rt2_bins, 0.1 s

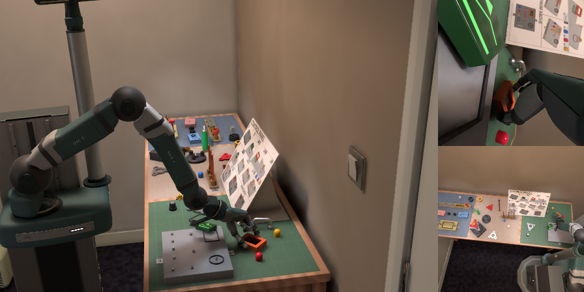R 135 624 20, 53 39 -76, -58 82 2, 33, tips 15 14 124, 15 79 125, 6 44 63. Base. Camera 1396 216 867, -90 23 -36, 26 97 -4

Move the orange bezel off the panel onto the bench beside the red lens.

0 128 128 127 128 128 128 208 128 128 128 128 128 128 128 128 128 128 128 128
